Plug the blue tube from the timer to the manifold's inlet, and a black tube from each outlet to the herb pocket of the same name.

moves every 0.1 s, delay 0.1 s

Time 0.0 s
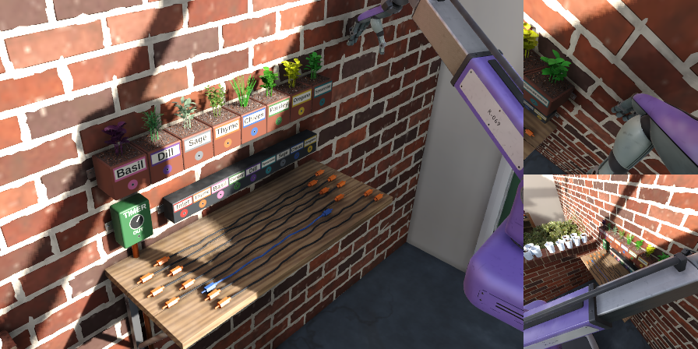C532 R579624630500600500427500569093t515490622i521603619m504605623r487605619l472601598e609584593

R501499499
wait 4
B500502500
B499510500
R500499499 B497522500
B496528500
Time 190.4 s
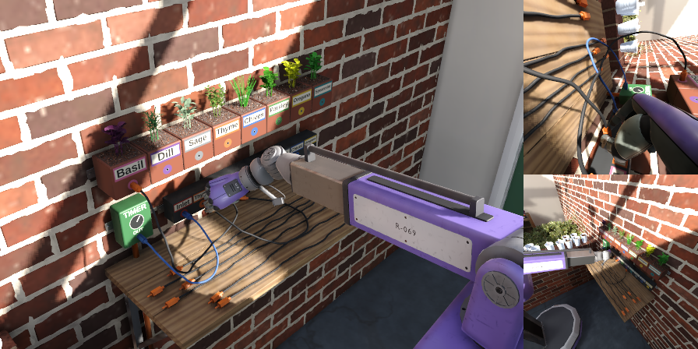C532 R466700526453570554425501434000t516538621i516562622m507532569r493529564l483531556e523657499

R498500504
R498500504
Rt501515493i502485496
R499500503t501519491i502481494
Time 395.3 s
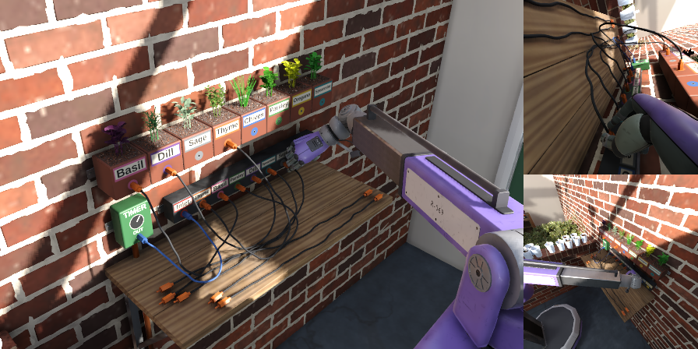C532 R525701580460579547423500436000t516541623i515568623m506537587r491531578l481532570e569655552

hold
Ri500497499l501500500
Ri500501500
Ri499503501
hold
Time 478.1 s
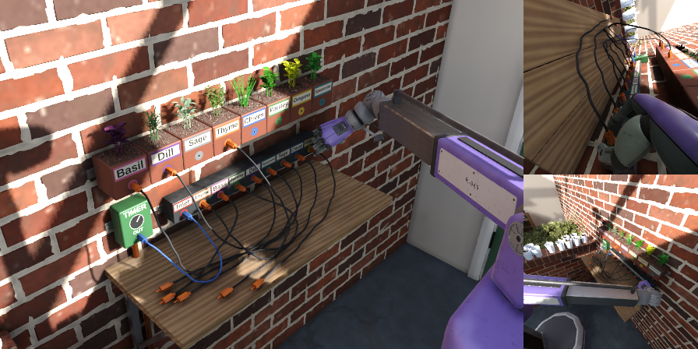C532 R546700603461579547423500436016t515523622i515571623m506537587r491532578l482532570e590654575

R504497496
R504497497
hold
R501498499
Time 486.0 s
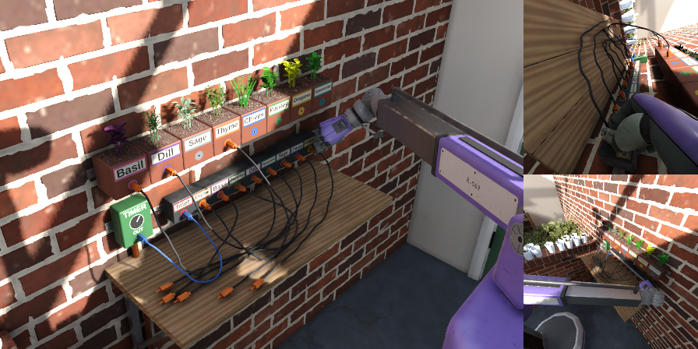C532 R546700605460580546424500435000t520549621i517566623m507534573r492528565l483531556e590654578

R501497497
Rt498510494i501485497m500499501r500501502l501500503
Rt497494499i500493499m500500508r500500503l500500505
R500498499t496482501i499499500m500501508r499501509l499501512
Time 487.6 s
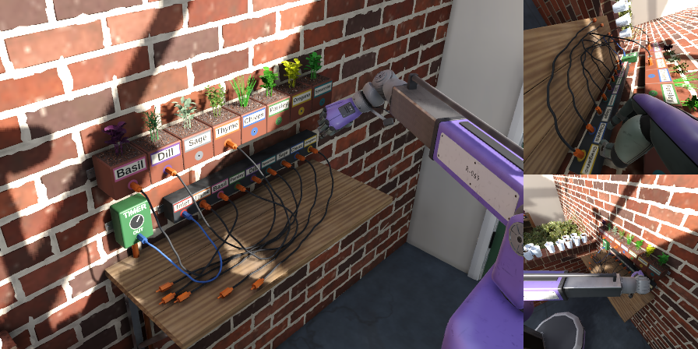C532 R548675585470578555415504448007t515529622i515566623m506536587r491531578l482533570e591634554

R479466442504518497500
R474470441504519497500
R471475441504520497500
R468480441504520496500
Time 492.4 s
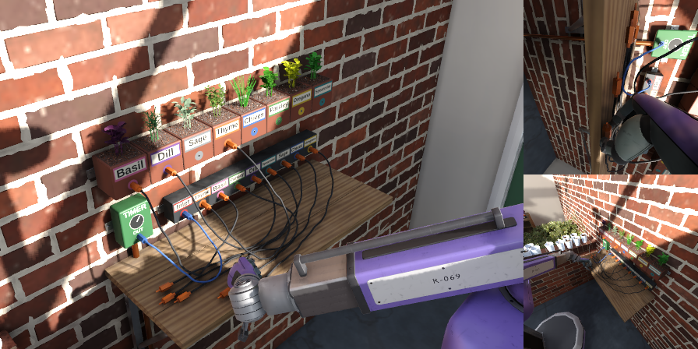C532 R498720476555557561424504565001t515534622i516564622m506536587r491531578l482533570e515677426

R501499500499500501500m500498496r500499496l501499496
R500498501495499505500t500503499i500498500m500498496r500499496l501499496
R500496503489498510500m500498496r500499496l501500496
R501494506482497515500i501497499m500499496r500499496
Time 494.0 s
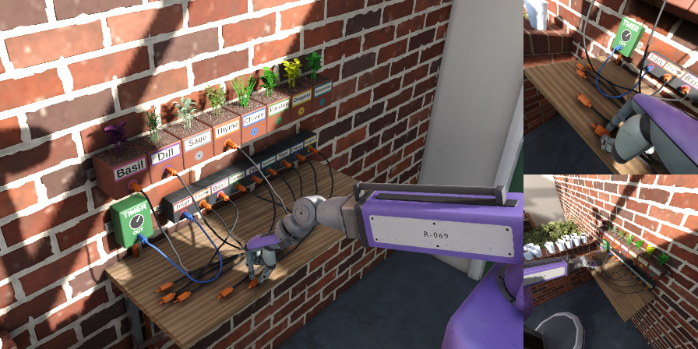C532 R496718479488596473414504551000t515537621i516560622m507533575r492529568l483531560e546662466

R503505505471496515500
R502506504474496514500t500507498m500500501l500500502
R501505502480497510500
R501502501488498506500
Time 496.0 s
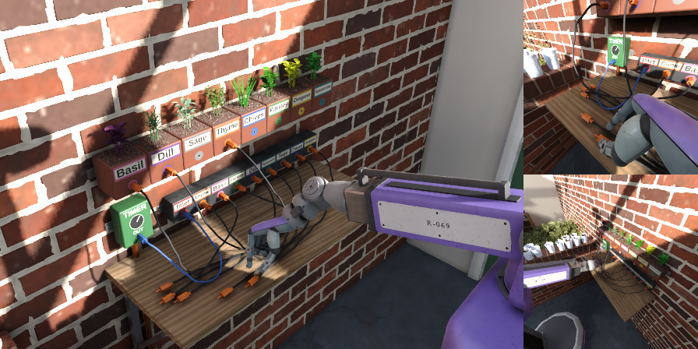C532 R496709480479584449412506547005t515531622i515565623m506536586r491531578l482532570e551662480

R499488494526502483500
R498491494526502483500
R498493495526503483500
R498495495526503483500
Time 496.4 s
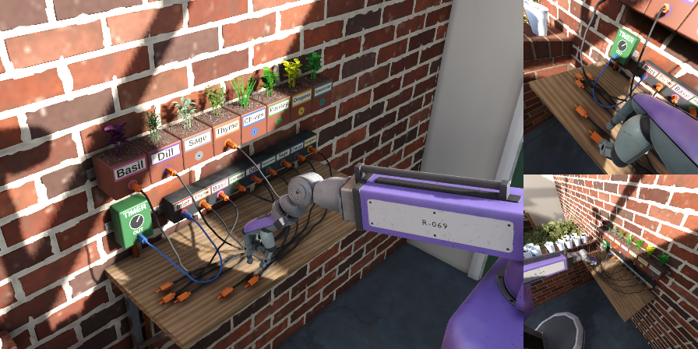C532 R496706479496597477415509551006t515530622i515565623m506537586r491531578l482532570e544650466

R498497495526502482500
R498498495526502482500
R497499495527502482500
R498499495527502482500
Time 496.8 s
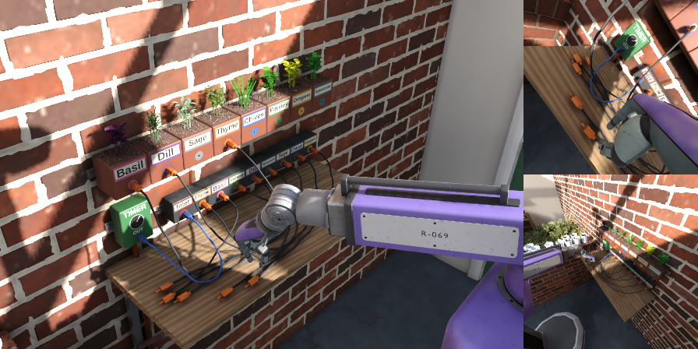C532 R496704478522597514419510558006t515530622i515565623m506537586r491531578l482532570e533647450

R498500495527502482500
R499502496526503482500
R498503496525503483500
R498504497523502484500
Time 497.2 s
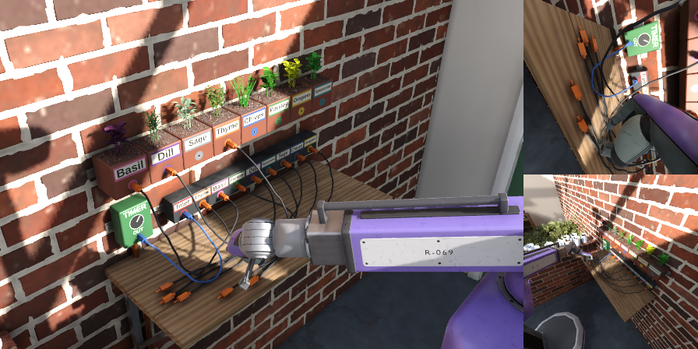C532 R495704477541582541423507563006t515530622i515565623m506537587r491531578l482532570e522653436

R499506497519502487500
R500508498514501491500
R501506499508501495500
hold
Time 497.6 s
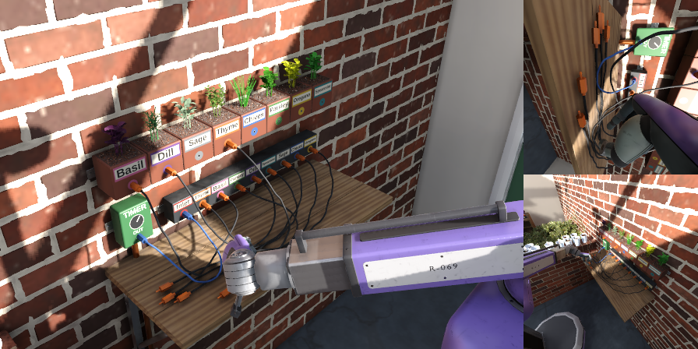C532 R495706477555559559425503567006t515530622i515565623m506537586r491531578l482532570e514664427

hold
hold
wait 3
R500515500
R500530500500499499500
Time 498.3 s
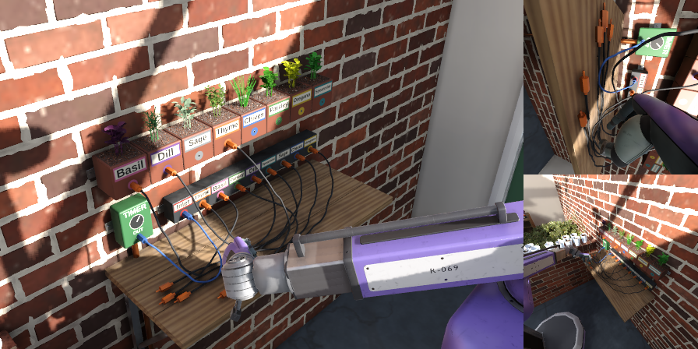C532 R495706477556557560426503567006t515530622i515565623m506537586r491531578l482532570e513666427

R500533500
R500524500
R501515500
R501511500
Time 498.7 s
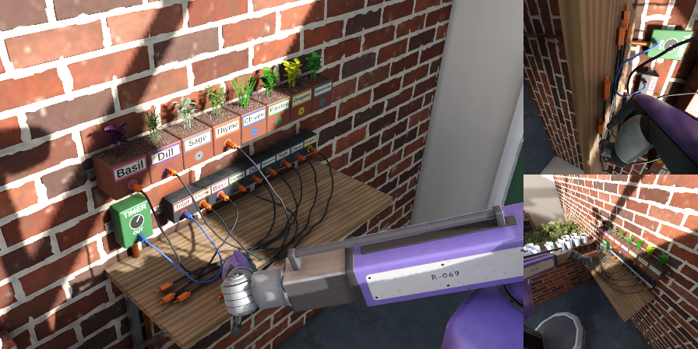C532 R495717477556557560425504566006t515530622i515565623m506537586r491531578l482532570e512675427

R501506501
Rt500502500i500498500
R501500500t500506500i501495499
hold
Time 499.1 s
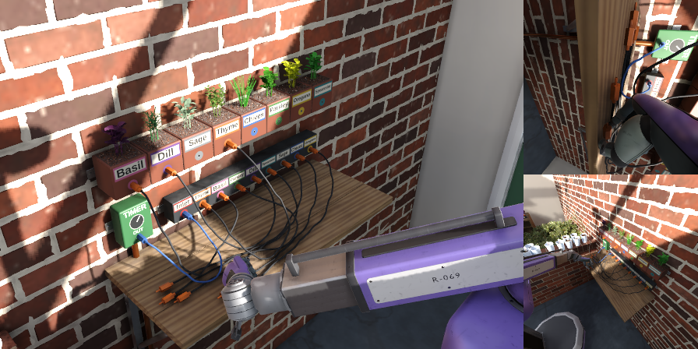C532 R495720477556557560425504566006t515530622i515565623m506537586r491531578l482532570e512678427

Rt500505500
Rt500502499i499502500
Rt501506497i500497499m500499498r500500498l501500499
Rt501510495i501492498m500498496r501499496l502499496
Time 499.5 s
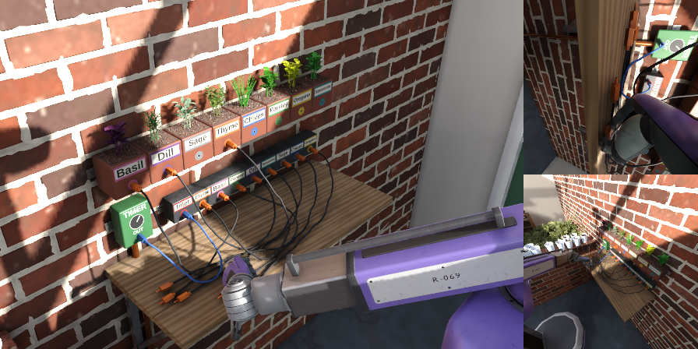C532 R495720477556557560425504566001t515534622i516563622m506537587r491531578l482532570e512678427

Rt501505498i501495499m500498496
R501499501499500501500t500502500i500496500m500498496r500499496l502499496
R501497501494500505500t500501500m500498496r500499496l501499496
R502496502488500510500m500499496r500499496
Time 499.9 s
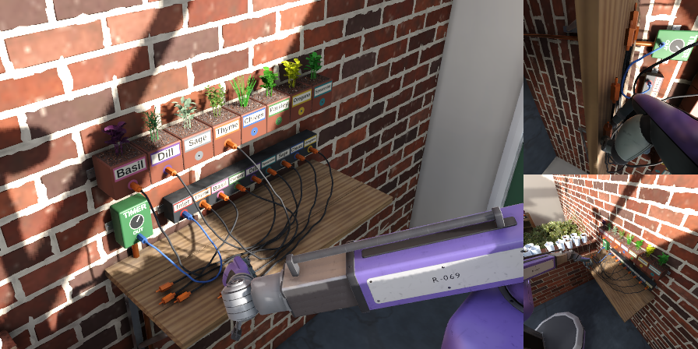C532 R495720477556557560425504566000t515536621i516563622m506535583r492530575l483531566e512677427

R504494503482500516500t500505499i501495499m500499496r500499496l500500497
R504494504477500520500t500507499i501494499m500499496r500499496
R505494504474501522500t500508498m500499496r500500496
R505495505473501523500t501509497i501493498m500500496r500500496l501500498
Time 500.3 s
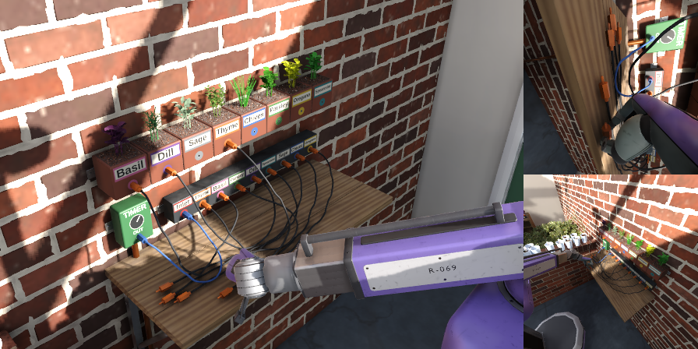C532 R495719477544577546424504565000t515535622i516562622m506533578r492529571l483531562e519668433

R505496505473501523500t501509497i501491498m500500497r500500496l501500498
R505497505473500523500t501510497i501490498m501500496r500499496l501500497
R504498505474500522500t502511496i502489497r500500496
R505499505475500522500t502512496i502487497m500500497r500500496
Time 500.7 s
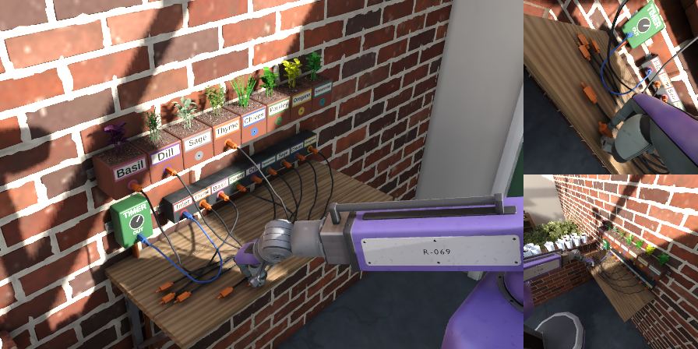C532 R495719477518598513424505565000t515537622i516561622m507533573r492529567l483531559e533660447

R505500505476501520500t502513495i502488497l500500499
R505500505477501519500
R504502504478500518500
R503502503479500517500
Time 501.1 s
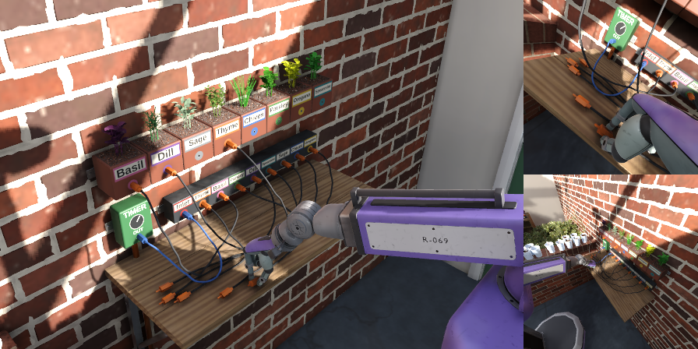C532 R496719478491598482423504564000t515537622i516560622m507533571r492529564l483531557e545661459

R503503503478500518500
R503503503478501518500
R503503503480501516500
R502503502483500513500
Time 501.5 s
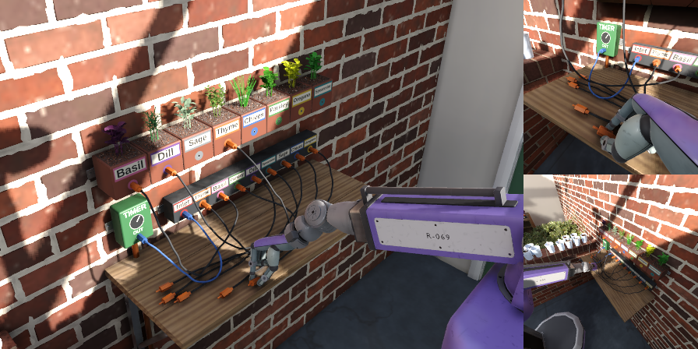C532 R496719478469584456422504563000t515536622i516560622m507533571r492529564l483531557e553668470

R501500501489500508500
R501496500495500504500
R501492499t501511496i501492498m500500499
R501490499t501507498i500496499
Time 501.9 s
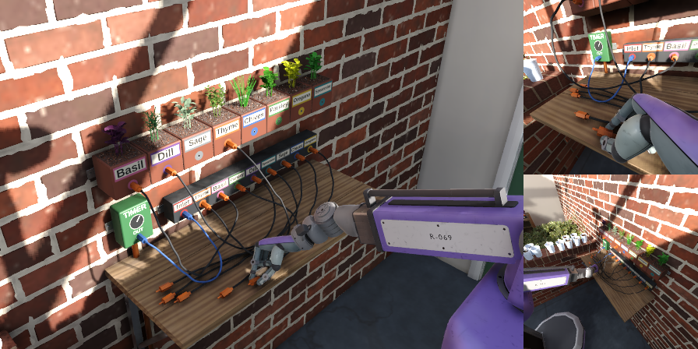C532 R496719479459572444422504563000t515536622i516560622m507533571r492529564l483531557e557673475

R500492500t501505498i500497499m500500501l501500502
R500496500m500500503r499501501l501500503
Rt501506498m500500504l501500504
Rr499501501
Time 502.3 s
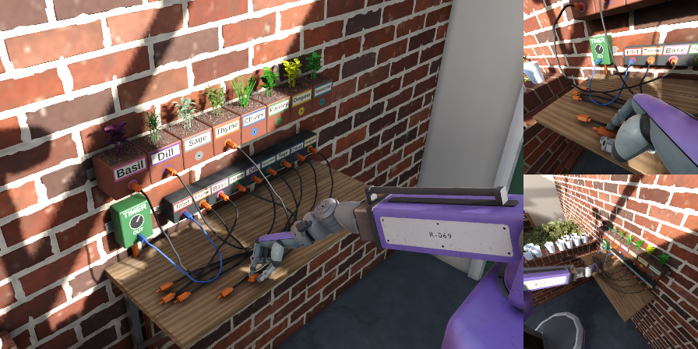C532 R496716479459572444422504563000t515536622i516561622m507533571r492529565l483531557e557671475

hold
hold
hold
R502491502t502508498i501494499
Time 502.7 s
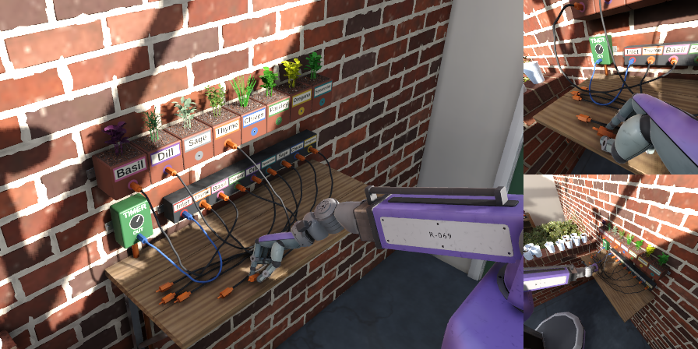C532 R496716478459572444422504563000t515536622i516561622m507533574r492530567l483531560e557671475

R503481505500501499500t502509497m500500499r500500497l501500500
R508468513499502496500t501511497i501492498m500500498l501500499
R513460521499504493500m500500497r500500496
R518452531498507490500i502490498l501500499
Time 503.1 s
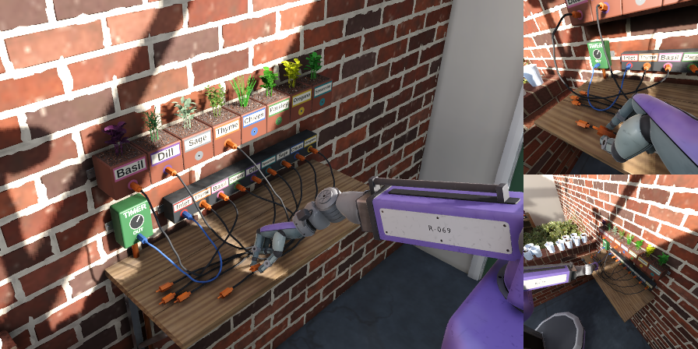C532 R498708482460573444423507564000t516537622i516561622m507533573r492530566l483531558e557666476

R520448534497510487500t501512496i502487497m500500498
R520445530495513483500t501514495i502485496r500500498
R517444521494516481500t502517493i502484495
R513449512494520480500t503519492i503483495l501500500
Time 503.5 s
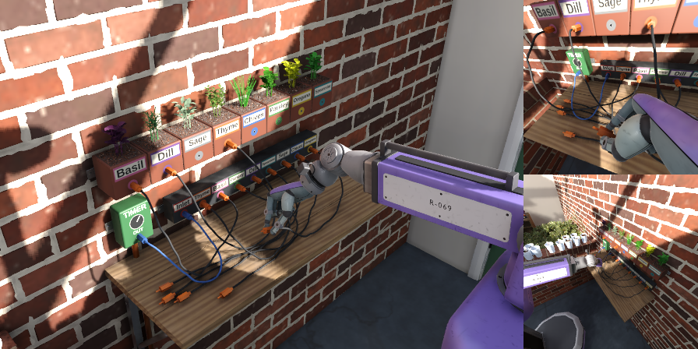C532 R506688493467577446436524573000t515537623i516560622m507533571r492529565l483531557e559645483

R512455508495523482500t503521491i503482494
R515463515497525485500i503481494m500500499
R521470524499527488500
R529475537502528491500
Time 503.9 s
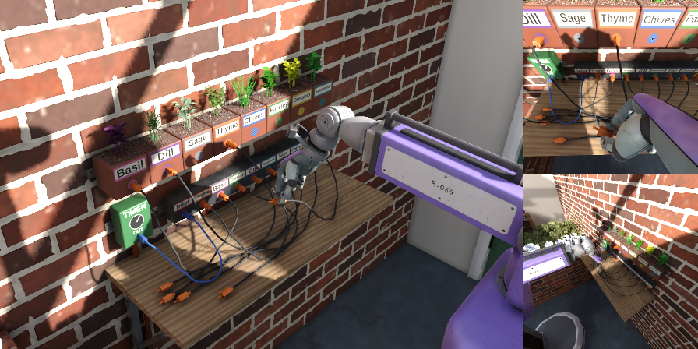C532 R511672499468581451468539586000t515537622i516560622m507533570r492529564l483531557e556625481

R534479544505528493500
R538483549508529494500
R538486551509529495500
R538487554510529496500
